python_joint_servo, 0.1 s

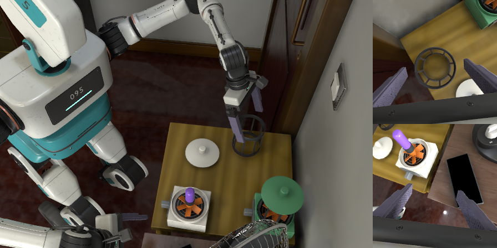R joints 122 44 -126 84 -36 59 -20, 552 -160 112, 13 57 -81, 68 -65 -35, 100. L joints 127 53 -118 94 97 -78 48, 557 328 128, 34 6 -94, 17 -99 0, 128. Torso joints 200. Base. Camera 871 -372 1145, -37 45 -81, 77 64 1
right.servo_j([2.136, 0.763, -2.195, 1.462, -0.633, 1.027, -0.358])
right.gripper.move(0.100)
left.servo_j([2.211, 0.919, -2.052, 1.647, 1.687, -1.354, 0.838])
left.gripper.move(0.128)
torso.move(0.200)
base.move(0.000, 0.000, 0.000)

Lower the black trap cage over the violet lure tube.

right.servo_j([2.134, 0.763, -2.195, 1.463, -0.633, 1.026, -0.359])
left.servo_j([2.185, 0.918, -2.076, 1.654, 1.667, -1.310, 0.849])
left.gripper.move(0.088)
